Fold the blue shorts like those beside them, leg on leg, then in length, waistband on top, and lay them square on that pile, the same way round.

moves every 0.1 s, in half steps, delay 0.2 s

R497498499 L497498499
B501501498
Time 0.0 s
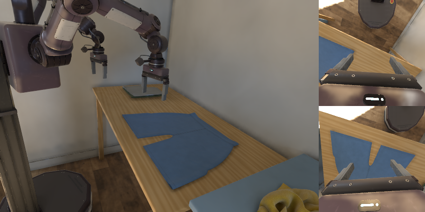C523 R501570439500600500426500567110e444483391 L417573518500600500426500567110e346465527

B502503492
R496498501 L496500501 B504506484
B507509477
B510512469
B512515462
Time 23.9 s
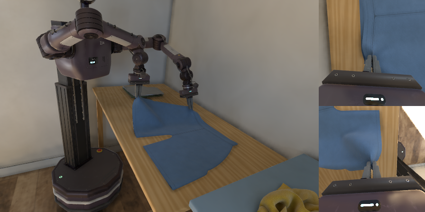C523 R479592494498600504408499462005e433500437 L563616523525595481409517463003e500521589

R503488486 L499496496
R501492491 L499498496502502499500
hold
hold
R496500501 L496498501
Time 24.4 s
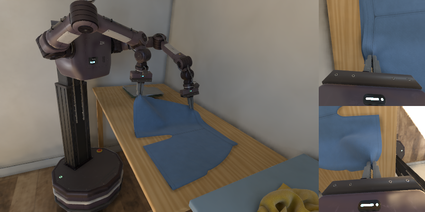C523 R481587489496600508407499463005e430497435 L564614521525596485408519464003e501520585

hold
hold
hold
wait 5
B501498501
B505494502
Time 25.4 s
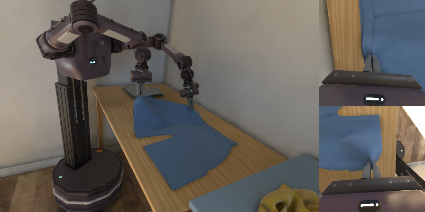C523 R481587489496600507407499463005e430497435 L564614522525596486408519465003e501520585

B512487505
B518480508
B523473510
B528467512
B533463514
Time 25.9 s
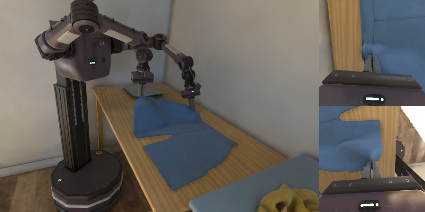C523 R484587483496600507408499461005e433497429 L566614517526596486409519463003e502520580

B537459516
B540455517
B543452518
R497498497 B545451519
B545450519
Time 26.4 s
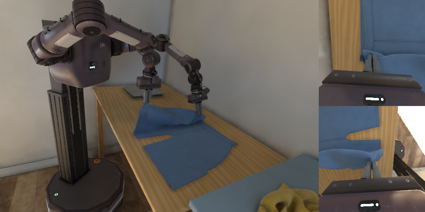C523 R494587460496600507410499456005e446497404 L574614498526596487411519458003e506520559

B545449520
B545449519
B544451519
B541455517
B538458516
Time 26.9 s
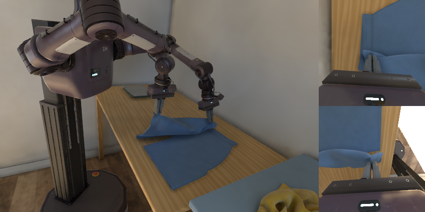C523 R508587431495600507414499449005e465497373 L585614476527596490415519451003e513520532

B534462515
B529467513
L496496501 B524473510
B518479508
B513485506
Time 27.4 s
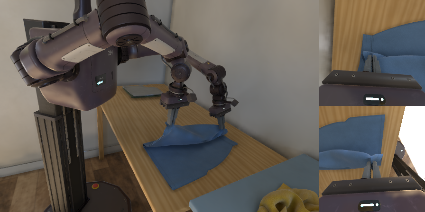C523 R521587411495600507417499444005e482497349 L596614460528596491418519446003e520520511

B507492503
hold
hold
B500500500
hold
